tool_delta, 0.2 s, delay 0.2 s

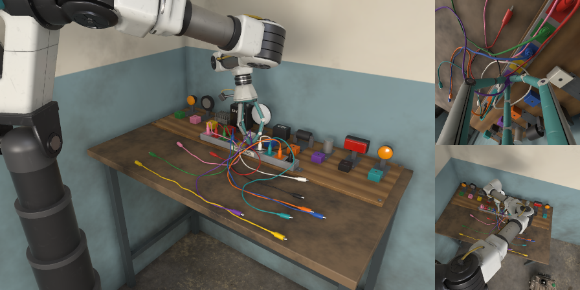R 114 544 1094, 13 96 -26, 60 13 79, 7, tips 0 -9 198, 10 6 199, -8 4 198. Base. Camera 608, -1 46 89, 100 1 0

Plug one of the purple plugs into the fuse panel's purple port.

R500500506500500500510t500519492i475483487m525486487 B500500500
